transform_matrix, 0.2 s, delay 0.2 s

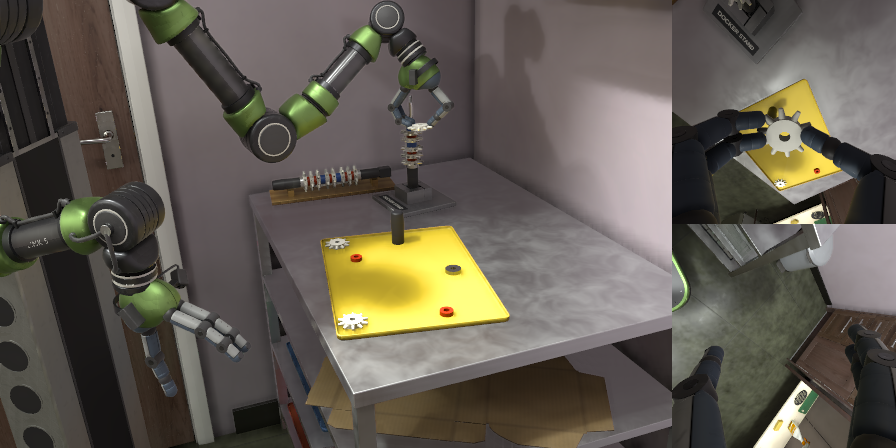R 304 -238 904, 57 -6 -82, 82 -7 57, 126, tips 0 -75 146, 12 74 147, -12 74 147. L 531 482 1044, 1 0 -100, 97 -24 1, 32, tips 0 24 128, 12 -25 131, -12 -24 131. Base. Camera 699 -939 1435, -24 89 -39, 97 22 -7
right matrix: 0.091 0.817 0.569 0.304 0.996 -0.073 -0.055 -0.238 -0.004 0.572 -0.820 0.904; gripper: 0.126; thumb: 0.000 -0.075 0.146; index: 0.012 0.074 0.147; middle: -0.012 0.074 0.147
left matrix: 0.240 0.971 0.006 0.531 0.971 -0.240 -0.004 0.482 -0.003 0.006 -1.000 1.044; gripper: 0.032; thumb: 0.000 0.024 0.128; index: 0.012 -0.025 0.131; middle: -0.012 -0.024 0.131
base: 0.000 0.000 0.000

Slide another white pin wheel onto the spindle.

right matrix: 0.091 0.817 0.569 0.304 0.996 -0.073 -0.056 -0.238 -0.004 0.572 -0.820 0.904
left matrix: 0.042 0.999 0.001 0.497 0.999 -0.042 -0.003 0.590 -0.003 0.001 -1.000 1.092; gripper: 0.017; thumb: 0.000 0.019 0.126; index: 0.012 -0.019 0.129; middle: -0.012 -0.020 0.129
